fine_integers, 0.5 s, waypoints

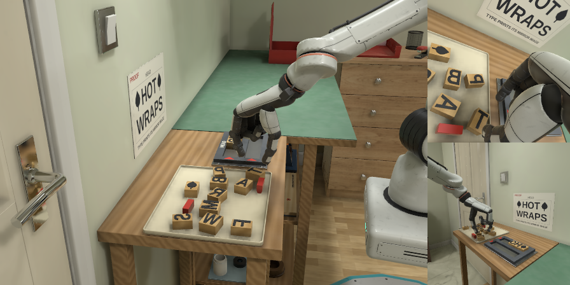R 479 94 869, 1 -1 -100, 96 -29 2, 30, tips 21 31 177, 21 103 178, 9 62 105, -14 57 94, -30 55 84. Base. Camera 286 1058 1320, 27 -88 -39, -96 -29 -1
47948,9368,86864,25118,18588,43,3003,2147,3074,17668,2146,10263,17787,875,6151,10511,-1400,5711,9394,-3001,5543,8445,0,0,0

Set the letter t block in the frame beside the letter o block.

47131,10721,86337,25472,18291,-1,3046,2189,3056,17668,2120,10278,17845,860,6182,10513,-1406,5717,9365,-3043,5572,8437,0,6,1
